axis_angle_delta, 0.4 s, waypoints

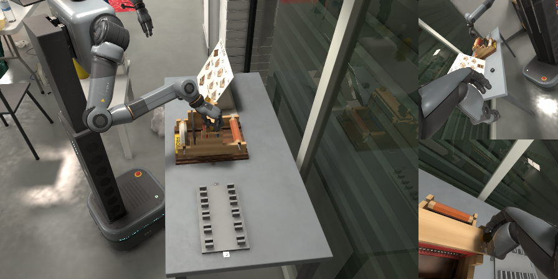R 316 -465 211, 1 1 -100, 63 -78 0, 18, tips 17 30 123, 25 65 124, 6 64 124, -13 40 63. L 516 417 247, 8 -9 -99, 16 98 -7, 52, tips 17 -12 124, 27 -81 125, 6 -81 125, -13 -40 66. Base. Camera -321 -1236 1105, 45 56 -70, 78 -63 0

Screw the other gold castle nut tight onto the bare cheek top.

right position: 0.2 0.0 0.0; rotation: 0.00 0.00 -1.00 48.7; gripper: 0.3; thumb: 0.1 1.2 -0.3; index: 0.0 -0.6 -0.1; middle: 0.0 -0.7 -0.2; ring: 0.0 0.0 -0.3
left position: 0.0 0.0 0.0; gripper: 5.2; thumb: 0.0 0.0 0.0; index: 0.0 0.0 0.0; middle: 0.0 0.0 0.0; ring: 0.0 0.0 -0.1
base: 0.0 0.0 0.0
